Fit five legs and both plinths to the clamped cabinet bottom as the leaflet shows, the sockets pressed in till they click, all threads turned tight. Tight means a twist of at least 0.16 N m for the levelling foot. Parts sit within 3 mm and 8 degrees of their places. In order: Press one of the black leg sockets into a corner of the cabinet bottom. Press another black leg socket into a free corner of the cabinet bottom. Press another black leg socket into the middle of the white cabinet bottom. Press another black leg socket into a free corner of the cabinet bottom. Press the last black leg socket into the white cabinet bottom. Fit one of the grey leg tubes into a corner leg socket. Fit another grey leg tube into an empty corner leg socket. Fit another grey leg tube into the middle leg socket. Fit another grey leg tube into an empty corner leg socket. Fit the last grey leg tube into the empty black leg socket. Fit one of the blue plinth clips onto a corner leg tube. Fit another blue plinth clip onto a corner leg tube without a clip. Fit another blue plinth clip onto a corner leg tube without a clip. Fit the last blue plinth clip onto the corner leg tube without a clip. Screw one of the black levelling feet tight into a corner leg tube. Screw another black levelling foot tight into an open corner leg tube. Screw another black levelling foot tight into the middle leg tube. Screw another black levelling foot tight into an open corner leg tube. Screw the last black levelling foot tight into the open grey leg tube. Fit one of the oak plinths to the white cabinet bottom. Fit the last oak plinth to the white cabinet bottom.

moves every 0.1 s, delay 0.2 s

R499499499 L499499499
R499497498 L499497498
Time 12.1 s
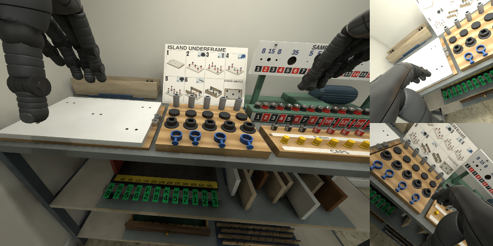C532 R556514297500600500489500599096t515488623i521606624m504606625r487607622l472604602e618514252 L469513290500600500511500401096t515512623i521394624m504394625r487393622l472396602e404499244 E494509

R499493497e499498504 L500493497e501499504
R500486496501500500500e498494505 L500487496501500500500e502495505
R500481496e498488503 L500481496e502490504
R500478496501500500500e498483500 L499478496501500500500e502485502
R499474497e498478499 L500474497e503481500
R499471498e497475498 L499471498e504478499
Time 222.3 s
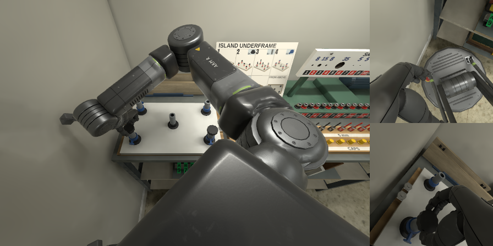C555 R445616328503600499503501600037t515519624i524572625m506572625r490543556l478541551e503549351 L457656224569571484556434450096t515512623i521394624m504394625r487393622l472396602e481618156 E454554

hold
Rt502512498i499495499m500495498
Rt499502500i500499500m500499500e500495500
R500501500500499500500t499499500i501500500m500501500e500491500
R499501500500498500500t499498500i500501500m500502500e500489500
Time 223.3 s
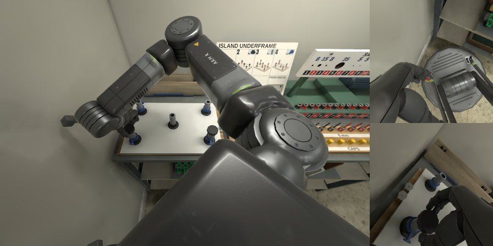C555 R445617327503600499492501600045t515516624i524575625m506575625r490543556l478541551e502545350 L457657224569571484556434450096t515512623i521394624m504394625r487393622l472396602e481618156 E454554

R500499500500437501500i500501500r500499506
R500499500500436501500l500500503e561493511
R500499500499439501500r500500504
R499499500499445500500l501500502e538487502
R498499500499455501500r500500502
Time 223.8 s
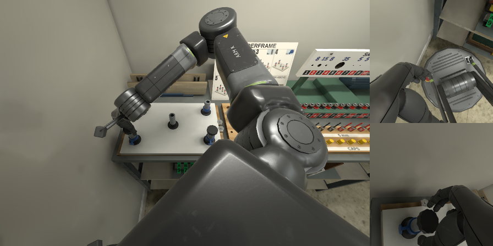C555 R445617327501600501415501552054t515512624i524581625m506581625r490540563l478539557e523542357 L457657224569571484556434450096t515512623i521394624m504394625r487393622l472396602e481618155 E454554

R498499500499465501500l500500502e510483498
R499499500499472501500
R499499501500474500500l500500501
R498500501500474500500e495491498
R498499501501473500500e501511502
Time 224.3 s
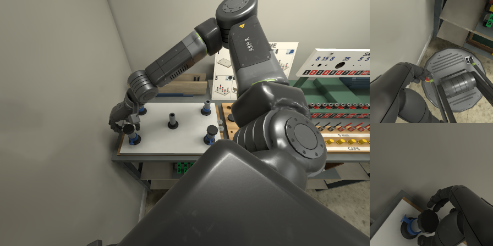C555 R445616327500600500401500489054t515512624i524581625m506581625r490540566l478539559e534535357 L457656224569571484556434450096t515512623i521394624m504394625r487393622l472396602e481618155 E454554

R499499501500473500500e506530505
R500500500500472500500e507539505 Le500500499
R500499500499471501500e503538504
R500500499500465500500e494541502 Le500500500
R499500500500454500500e480541499
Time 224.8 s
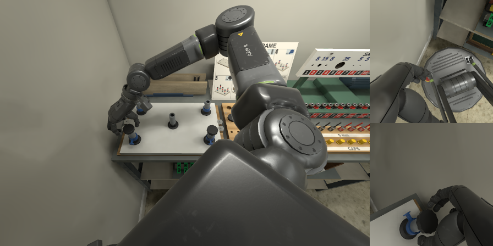C555 R445616327500600501415501447054t515512624i524581625m506581625r490540566l479539559e534541357 L457656224568571484556434450096t515512623i521394624m504394625r487393622l472396602e481618155 E454554

R499499500500443500500
R499502500500438500500
R499500499500445500500
R499499499500466500500e469500494
hold
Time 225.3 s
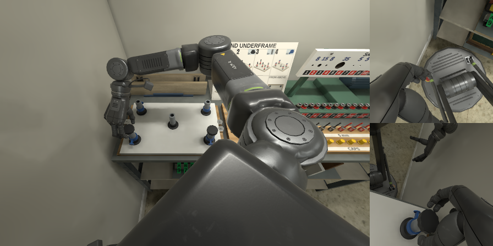C555 R445616327499600500483500401054t515512624i524581625m506581625r490540566l479539559e523557356 L457657224569571484556434450096t515512623i521394624m504394625r487393622l472396602e481618155 E454554

hold
hold
hold
hold
hold
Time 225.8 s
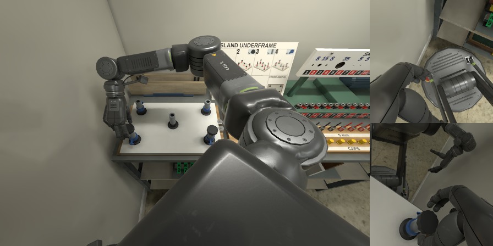C555 R445616327499600500502500400054t515512624i524581625m506581625r490540566l479539559e516557355 L457656224569571484556434450096t515512623i521394624m504394625r487393622l472396602e481618155 E454554

hold
R500500500
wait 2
R499500501t500505500i500495500m500495500
hold
Rt500505500i500495500m500495500
R499500500500501500500t500504500i500495500m500495500
R499500500500502500500t500504500i500495500m500495500
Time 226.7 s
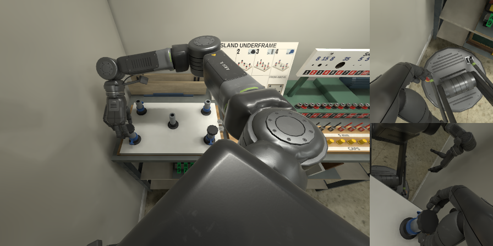C555 R445616327499600500502500400046t515516625i524577625m506577625r490540566l479539559e516557355 L457656224569571484556434450096t515512623i521394624m504394625r487393622l472396602e481618155 E454554

R500500500500505500500t500504500i500495500m500495500
R500499500500514500500t500500499i500499500m500499500
R500500500500526500500t501507499i499497499m500497499l500500499
R499500500500542500500t502514498i499494499m500494498r500500497l501500498e535496506
R499500500500553500500t502519496i499491498m500492497l501500497
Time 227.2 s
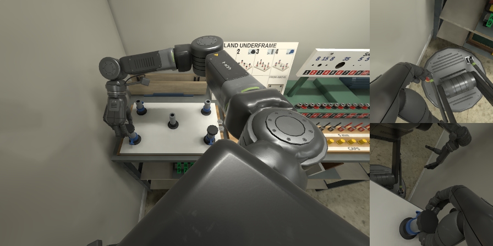C555 R445616327499600500490500401041t515517624i524573626m506573626r490540566l479539559e518557356 L457656224569571484556434450096t515512623i521394624m504394625r487393622l472396602e481618155 E454554

R500499501500553500500e538484504
R500499500500548500500t502519496i499490498m500490497r500500497l501501497
R499499500500543500500e520479501
R498499500500540501500r500500497l500500498
R499500500500537500500i498490498r500500497l500500498e507478500
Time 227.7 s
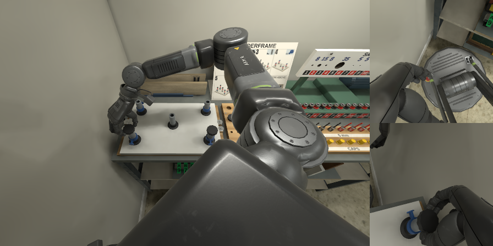C555 R445617327500600501422501438038t515520624i524573625m506573625r490540562l479539556e534552358 L457657224569571484556434450096t515512623i521394624m504394625r487393622l472396602e480618155 E454554

R499500500499535500500
R499500500499535499500r499501497l500501498
R499500500500538500500
R498500501500541500500
R498500501500546500500r500501499l500501499
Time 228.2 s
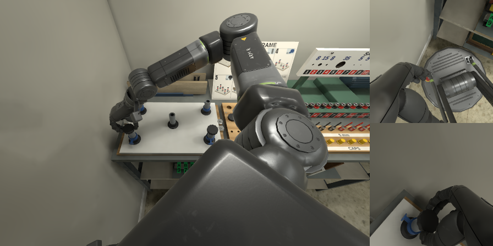C555 R445616327501600500400501494038t515520624i524572625m506572625r490541558l479540553e538545358 L457656224569571484556434450096t515512623i521394624m504394625r487393622l472396602e481618155 E454554

R498500501500553500500e467514499
R499500501500560500500
R499500501500563499500r500501499l500501499e442511491
R499500501500565499500
R499500500500564498500e440503484
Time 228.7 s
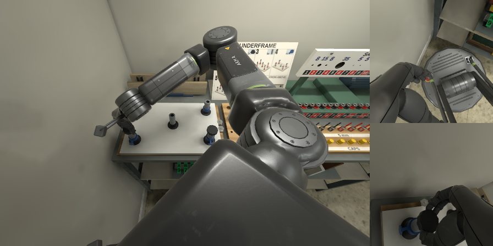C555 R445617327500600499429500571038t515519624i524572625m506572625r490542557l478541551e527552357 L457656224568571484556434450096t515512623i521394624m504394625r487393622l472396602e480618155 E454554

R500500500501555499500e448489483
R500499500501534499500
hold
hold
hold
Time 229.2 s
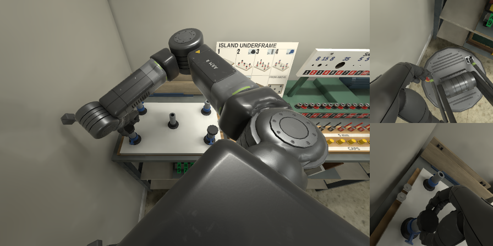C555 R445617327499600500504500600038t515519624i524572625m506572625r490542556l478542551e503551351 L457656224569571484556434450096t515512623i521394624m504394625r487393622l472396602e481618156 E454554

hold
Rt503516497i499491498m500492498r500501500e498494499
Rt501507499i500496499m500497499
R499500501500499499500t500499500i500501500m500501500r500499500e499488500
R499500501500496500500r500499500e500487500
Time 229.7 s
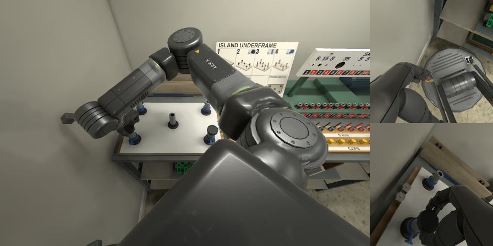C555 R445617327500600500504500600038t515519624i524572625m506572625r490543556l478542551e502551351 L457656224569571484556434450096t515512623i521394624m504394625r487393622l472396602e481618155 E454554

R499499501500489500500t500499500i500502500m500502500
R500500500500480500500t500498500i500502500m500502500
R500500500500462500500t500496500i500505500m500505500
R500500501500447500500t500494500i500507500m500506500r500499502l500499501
R500499501500437500500t500496500r500499506l501498505
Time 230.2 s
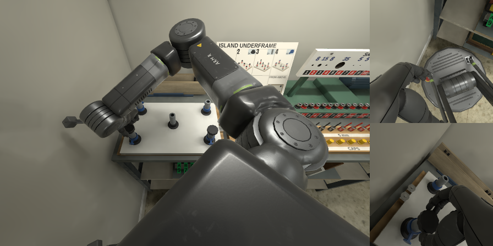C555 R445617327500600500485500599044t515516624i524575625m506575625r490542556l478542551e504546351 L457656224569571484556434450096t515512623i521394624m504394625r487393622l472396602e481618156 E454554

R500499500500435500500m500503500r500499505l500498504
R500499500500439500500l501498506e553490507 Le501500500
R499499500499443500500r500500502
R499499500499451501500r500500502l501500504
R498499500499461501500l500500502e515484499
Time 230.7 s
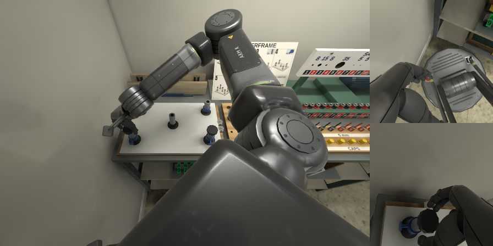C555 R445617327501600501408501540054t515512624i524582625m506581625r490541561l478539556e527543357 L457656224569571484556434450096t515512623i521394624m504394625r487393622l472396602e480618155 E454554

R498499500499469501500r500500502
R498499500499472500500r500500502l500500501
R499499501500473500500
R498499501501472500500r500500502e502508502
R499500500500471500500e504527504
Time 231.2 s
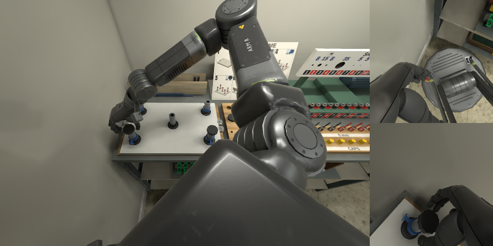C555 R445617327501600500402501481055t515512624i524582625m506581625r490541564l478539559e534535357 L457656224569571484556434450096t515512623i521394624m504394625r487393622l472396602e481618156 E454554

R500500500499470500500e505539505 Le500501500
R500500500499469500500e501540503
R499499500500465501500e494541501
R499500499500454500500e478541498
R500501499500443500500
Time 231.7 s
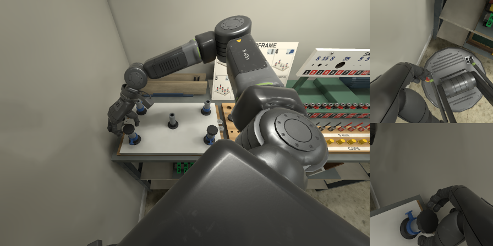C555 R445616327500600500422500437055t515512624i524582625m506581625r490541566l479539560e534546358 L457656224568571484556434450096t515512623i521394624m504394625r487393622l472396602e481618155 E454554

R499500500500437500500
R499500500500442500500e451503491
R499499500500462500500
hold
hold
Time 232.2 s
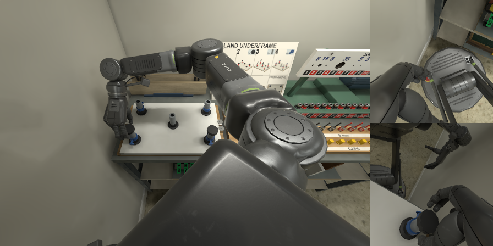C555 R445617327499600500501500400055t515512624i524582625m506581625r490541566l479539560e518559355 L457656224569571484556434450096t515512623i521394624m504394625r487393622l472396602e481618155 E454554

hold
hold
hold
Rt500504500i499496500m500496500
Rt500505500i499495500m500495500
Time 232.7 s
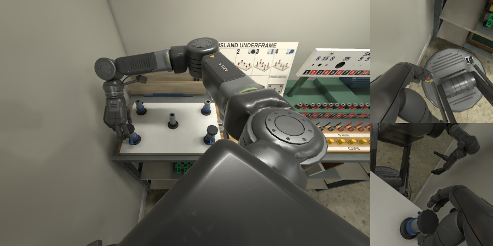C555 R445617327499600500508500400055t515512624i524582625m506581625r490541566l479539560e514558354 L457656224569571484556434450096t515512623i521394624m504394625r487393622l472396602e481618155 E454554

R500500500500501500500t500505500i500495500m500495500
Rt500504500i500495500m500495500
R500500500500502500500t500504500i500495500m500495500
R499499500500505500500t500504500i500495500m500495500
R499499500500514500500t500499500i500495500m500498500
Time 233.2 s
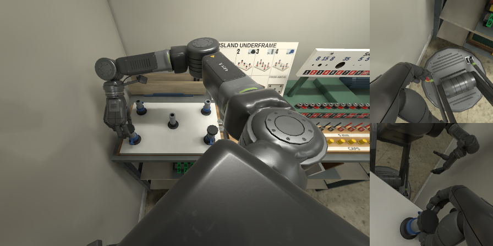C555 R445617327499600500507500400043t515517624i524575625m506575625r490541566l479539560e515558355 L457656224569571484556434450096t515512623i521394624m504394625r487393622l472396602e481618155 E454554

R499500500500526500500t501504500i500499500
R500500501500542500500t501512498i499497499m500496498r500500498l500500498
R500500501500554500500t502519496i499494498m500493497r500500497l501500497e545492507
R500500501500556500500t502519496i499492498m500492497e542484505
R499499500500551500500i499490498m500490497r500500497l501501497e529467503
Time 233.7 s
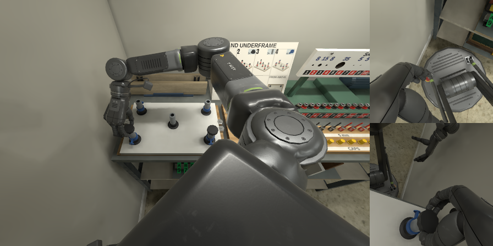C555 R445617327500600501466501406039t515519624i524573625m506573625r490541565l479539559e523558356 L457656224569571484556434450096t515512623i521394624m504394625r487393622l472396602e481618155 E454554

R498499500500546500500r500500497e517457501
R499499500500540500500l500500498
R499499500500535501500r499500497l500500498e504471498
R499500500500532500500
R499500500499532500500m500490498r500501497l500501498
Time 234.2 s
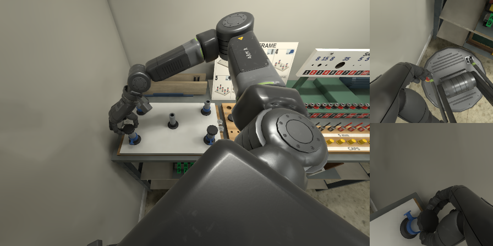C555 R445617327501600501409501458038t515520624i524572625m506573625r491541561l479540555e536544358 L457656224569571484556434450096t515512623i521394624m504394625r487393622l472396602e481618156 E454554

R499500500499535500500
R499500501500538500500
R499499502500540500500r499501498l500501498e488513500
R498500501500547500500
R498500501500556500500e461512498
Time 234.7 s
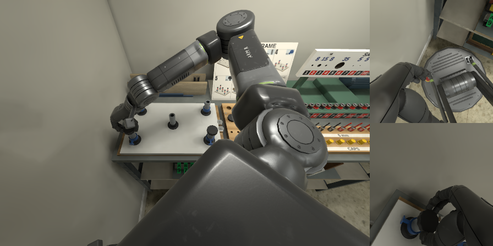C555 R445617327501600500401501514038t515520624i524572625m506573625r490541558l479541553e536543358 L457657224569571484556434450096t515512623i521394624m504394625r487393622l472396602e481618156 E454554

R499500500500563500500
R499500501500565499500e439509489
R499500501500566499500
R499500500500564499500e442506481
R500500499501546499500e458500484
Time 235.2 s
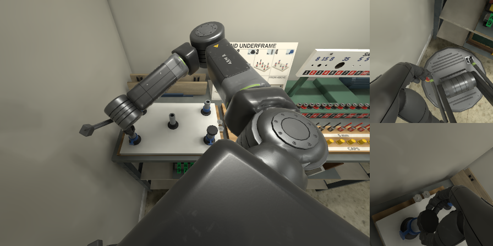C555 R445617328500600499454501589038t515519624i524572625m506572625r490542556l478542551e518549356 L457656224568571484556434450096t515512623i521394624m504394625r487393622l472396602e481618156 E454554

R500499500501522499500
hold
hold
hold
hold
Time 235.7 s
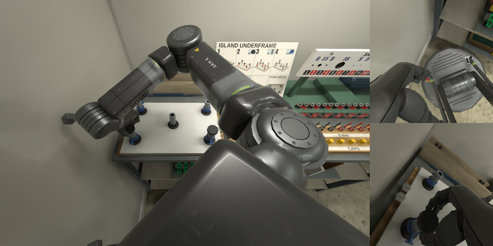C555 R445617328500600500504500600038t515519624i524572625m506572625r490542556l478542551e502550351 L457656224569571484556434450096t515512623i521394624m504394625r487393622l472396602e481618156 E454554

Rt503516498i499492499m499492498r500501500
Rt501507499i499497499m500497499
R499500501500499500500t500499500i500501500m500501500r500499500
R499500501500496500500r500499500
R500500500500489500500t500499500i500502500m500502500
R500500500500479500500t500498500i500502500m500502500
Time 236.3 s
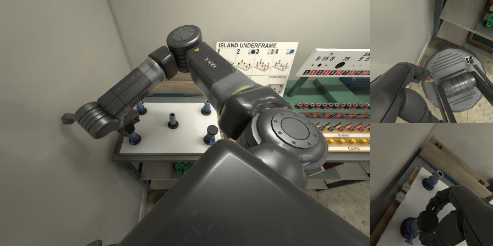C555 R445617328500600500504500600040t515518624i524573625m506573625r490542556l478542551e502550351 L457656224569571484556434450096t515512623i521394624m504394625r487393622l472396602e481618156 E454554

R500500500499462500500t500496500i500505500m500505500l500500501e530489511
R499500501499447499500t500494500i500506500m500507500r500498503l500499501
R500499501500437500500t500497500r500499506l501498505e557485515
R500500500500435500500i500503500r500499505l501499504
R500499499500437501500l500499503e554487508
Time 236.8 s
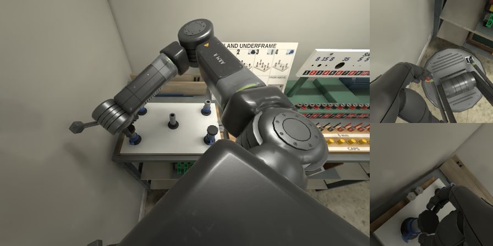C554 R445618328501600500458501591049t515514624i524578625m506579626r490541557l478541552e512547354 L457657224569571484556434450096t515512623i521394624m504394625r487393622l472396602e481618156 E454554

R499498499499440501500r500500502l501498503
R499499500499450501500r500500502e524477499
R498499501499462501500r500500502
R498499501500471500500r500500502l500500501
R499499500500474500500r500500502
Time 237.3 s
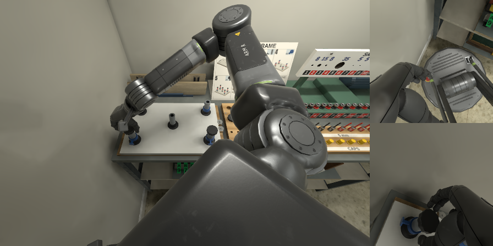C555 R445618327501600501401501513054t515512624i524581625m506582626r490540563l479538557e533539357 L457657224569571484556434450096t515512623i521394624m504394625r487393622l472396602e480618155 E454554

R499499500500475500500l500501501
R499499501500475500500e501506501
R498500501500473500500r500500501l500501501e506528505
R500501500500472500500e508540507
R500499500499470501500e503540504
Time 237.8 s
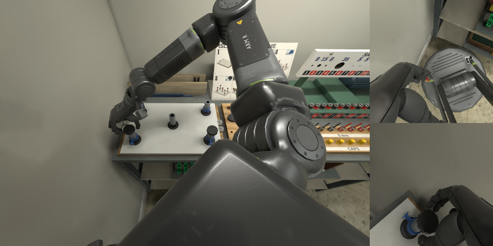C554 R444617327500600501405501469054t515512624i524581625m506582626r490540565l479539559e532533356 L457657224569571484556434450096t515512623i521394624m504394625r487393622l472396602e481618156 E454554

R500500499499468500500e496540502
R499500500500457500500e485541500
R500501500501445500500
R499500500500437500500
R499498499500438500500
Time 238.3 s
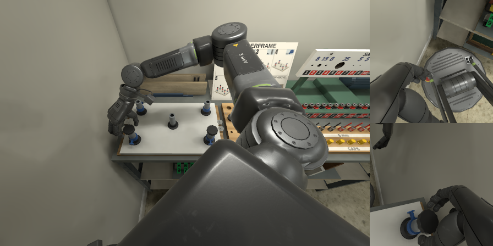C555 R445617327500600501435501424054t515512624i524581625m506582626r490540566l478539559e532552358 L457656224568571484556434450096t515512623i521394624m504394625r487393622l472396602e481618155 E454554

R499499499500458500500
R499499500500481500500
hold
hold
R500500500
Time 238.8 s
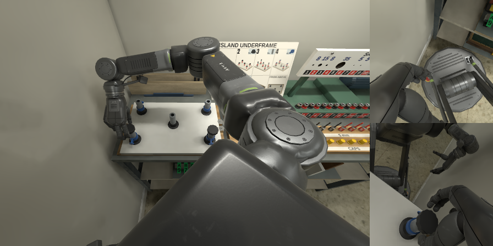C555 R445617327499600499507500400054t515512624i524581625m506582626r490540566l479539559e515558355 L457656224569571484556434450096t515512623i521394624m504394625r487393622l472396602e481618156 E454554

hold
Rt500503500i500497500m500497500
Rt500505500i500495500m500495500
Ri500495500m500495500
R500500501501501500500t500504500i500495500m500494500
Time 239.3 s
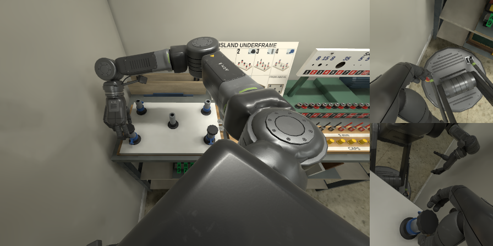C555 R445617327499600500508500400053t515513624i524580625m506581626r490540566l479539559e514557355 L457656224569571484556434450096t515512623i521394624m504394625r487393622l472396602e481618155 E454554

Rt500504500i500495500m500494500
R500499501500502500500t500504500i500495500m500494500
R499499500499505500500t500499500i499500500m500497500
R499499500500514500500t501506499i499498500m500497499r500500499
R499500500500526500500t501514498i499495499m500495498r500500497l501500497e522496505
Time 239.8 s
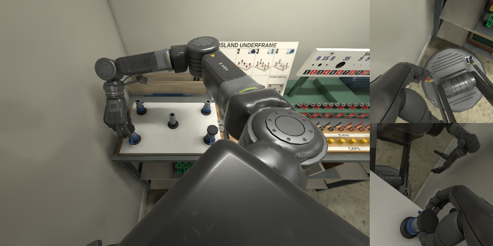C555 R445617327499600501506501400041t515518625i524573625m506573626r490540566l479539559e515557355 L457656224569571484556434450096t515512623i521394624m504394625r487393622l472396602e481618155 E454554

R500500501500542500500t502520496i499492498m500492497
R500500501500554500500i499492498r500500497
R500500500500555500500t502519496i499490498m500490497r500500497l501500497e542486505
R499499500500550500500
R499499500500545500500r500500497e522478501
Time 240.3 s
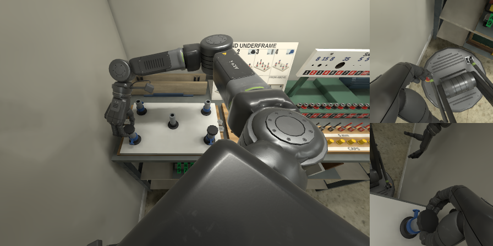C555 R445617327500600501456501410038t515520624i524573625m506573625r490540563l479539557e527556357 L457656224569571484556434450096t515512623i521394624m504394625r487393622l472396602e481618155 E454554

R499500500500541500500m499490497r500501497l500500498e514479500
R499500500500537500500e508479500
R499500500499535500500
R499500500499536500500r500501498l500501498
R499500501500538500500
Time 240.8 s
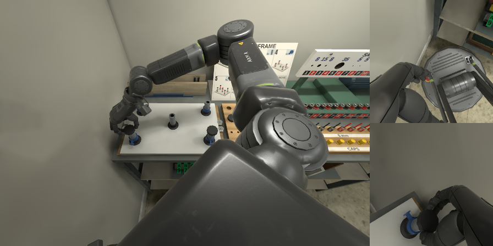C554 R445618327501600501407501463038t514519624i524573625m506572625r490540559l479539553e537547358 L457657224569571484556434450096t515512623i521394624m504394625r487393622l472396602e481618156 E454554

R499500501500540500500
R498500501500544500500r499501499l500501499e482511500
R498500501500552500500
R498500501501560500500
R499500501500564500500r500502499l500501500e444514492
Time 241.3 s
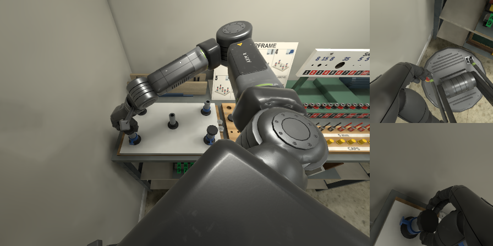C555 R445618327501600500403501526038t514519624i524573625m506572625r490541557l479540551e535549358 L457656224568571484556434450096t515512623i521394624m504394625r487393622l472396602e481618156 E454554

R499500501500565500500
R499500501500566499500e438505483
R499500500501558499500e443491481
R499499500501537499500
R500499501
